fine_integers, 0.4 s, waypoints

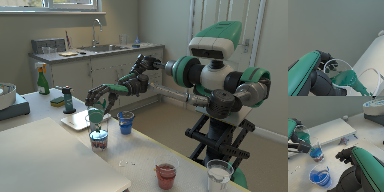R 554 -219 156, 38 67 -64, 87 -49 0, 92, tips 15 -7 124, 21 101 125, 4 100 125, -13 101 121, -27 99 105. L 797 -89 199, 74 10 -66, -66 27 -70, 58, tips 16 -11 124, 21 -84 125, 4 -84 126, -13 -81 122, -28 -81 110. Camera 1169 606 535, -62 -70 -35, -75 66 0
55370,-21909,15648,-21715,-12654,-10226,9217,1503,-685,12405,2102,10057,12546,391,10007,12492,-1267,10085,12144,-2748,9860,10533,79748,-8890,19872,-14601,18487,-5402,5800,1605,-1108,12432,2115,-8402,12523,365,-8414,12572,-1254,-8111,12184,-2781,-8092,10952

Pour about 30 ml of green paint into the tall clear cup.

55355,-21903,15660,-21715,-12657,-10229,9234,1453,-764,12428,2095,10106,12543,397,10040,12571,-1261,10095,12168,-2781,10079,10488,79695,-8819,19869,-14643,18511,-5419,4320,1620,-2908,12226,2105,-7557,12437,376,-7860,12506,-1238,-7905,12165,-2781,-8078,10954
